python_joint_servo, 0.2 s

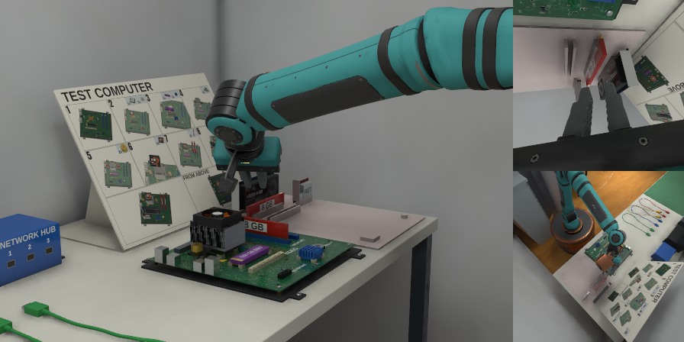R joints -19 13 93 -50 54 80, 877 134 85, 59 -45 -67, 61 80 0, 17. Camera -272 720 388, 87 -45 -22, -46 -89 -1
arm.servo_j([-0.330, 0.234, 1.631, -0.869, 0.936, 1.399])
arm.gripper.move(0.017)

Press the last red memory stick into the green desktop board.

arm.servo_j([-0.335, 0.300, 1.544, -0.887, 1.098, 1.523])
